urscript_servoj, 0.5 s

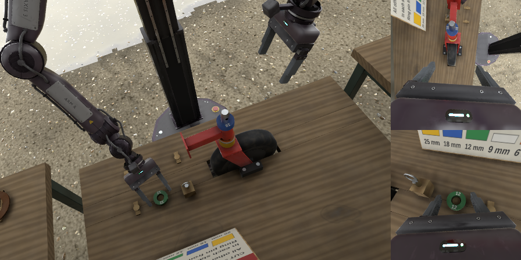R joints 30 40 -98 61 22 -9 -103, 503 -255 758, 70 21 -68, 28 -96 0, 70. L joints 106 53 -112 108 -62 18 54, 464 161 1129, -2 -34 -94, -100 6 0, 100. Torso joints 910. Base. Camera 858 -140 1614, -53 10 -84, 38 92 -13
servoj([0.5322, 0.7015, -1.7025, 1.0560, 0.3758, -0.1543, -1.8013]) # right
rq_move(93) # right
servoj([1.8456, 0.9295, -1.9596, 1.8900, -1.0774, 0.3137, 0.9401]) # left
rq_move(24) # left
set_torso([0.910])
set_base([0.000, 0.000, 0.0000])

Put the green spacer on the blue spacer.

servoj([0.5147, 0.6448, -1.6985, 0.9603, 0.3821, -0.1186, -1.7882]) # right
rq_move(162) # right
servoj([1.8457, 0.9302, -1.9597, 1.8908, -1.0772, 0.3135, 0.9401]) # left
